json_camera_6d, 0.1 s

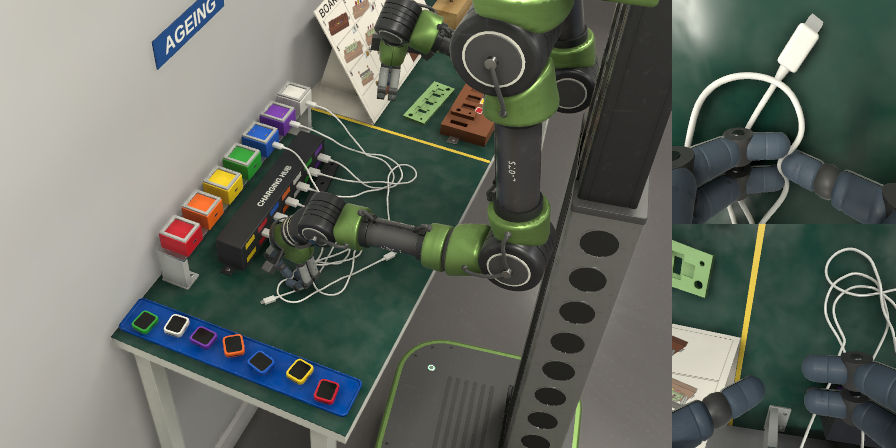R 110 -287 1850, -8 69 72, -12 71 -69, 23, tips 0 -21 129, 12 19 130, -12 19 130. L -88 110 1686, -4 67 74, -80 -46 37, 0, tips 0 7 130, 12 -5 131, -12 -5 131. Base. Camera 1292, 0 -69 -72
{"right": {"position": [0.110, -0.287, 1.850], "rotation": [0.989, 0.142, -0.029, -0.123, 0.714, -0.689], "gripper": 0.023, "thumb": [0.000, -0.021, 0.129], "index": [0.012, 0.019, 0.130], "middle": [-0.012, 0.019, 0.130]}, "left": {"position": [-0.088, 0.110, 1.686], "rotation": [-0.594, 0.581, -0.556, -0.803, -0.463, 0.375], "gripper": 0.000, "thumb": [0.000, 0.007, 0.130], "index": [0.012, -0.005, 0.131], "middle": [-0.012, -0.005, 0.131]}, "base": [0.000, 0.000, 0.000]}

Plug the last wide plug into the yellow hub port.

{"right": {"position": [0.110, -0.287, 1.850], "rotation": [0.989, 0.142, -0.029, -0.123, 0.714, -0.689], "gripper": 0.023, "thumb": [0.000, -0.021, 0.129], "index": [0.012, 0.019, 0.130], "middle": [-0.012, 0.019, 0.130]}, "left": {"position": [-0.089, 0.109, 1.682], "rotation": [-0.594, 0.581, -0.556, -0.803, -0.462, 0.376], "gripper": 0.000, "thumb": [0.000, 0.001, 0.126], "index": [0.012, -0.001, 0.129], "middle": [-0.012, 0.000, 0.128]}, "base": [0.000, 0.000, 0.000]}
